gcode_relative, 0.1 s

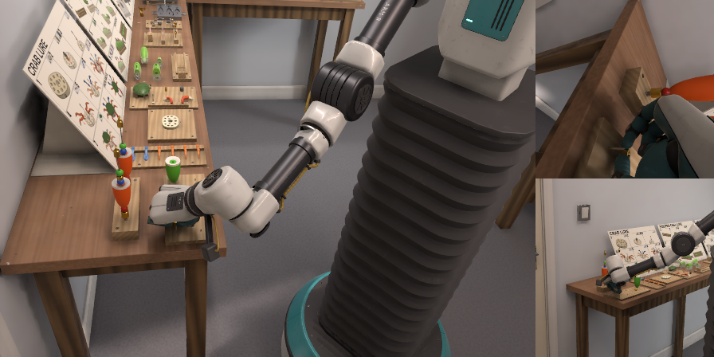R 550 -310 14, -38 -37 -85, 71 -71 0, 1, tips 18 34 107, 19 56 108, 7 44 67, -10 41 60, -22 40 55. Base. Camera 949 247 691, -61 -49 -62, -69 72 10

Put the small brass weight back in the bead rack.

G91 G1 X0.2 Y0.5 Z-2.2 A0.0 B0.0 C0.0 S0.0
